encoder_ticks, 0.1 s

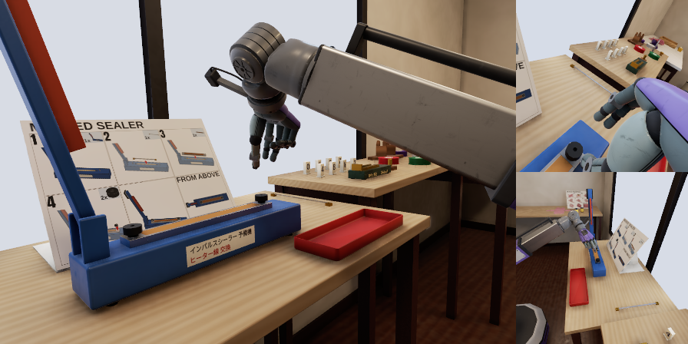R joints -18 115 213 -45 -93 82, 763 90 174, 33 -4 -94, 33 -93 16, 42, tips 15 19 122, 24 76 123, 6 76 123, -9 32 78, -18 32 71. Torso joints 346. Base. Camera 275 528 236, 75 -65 -13, -66 -75 -4
1841,3360,213,1533,992,2977,42,15,19,122,24,76,123,6,76,123,-9,32,78,-18,32,71,346,0,0,2048

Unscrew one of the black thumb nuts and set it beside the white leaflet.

1863,3351,234,1591,968,2887,43,14,19,122,24,76,123,6,76,123,-9,31,77,-18,32,71,346,0,0,2048
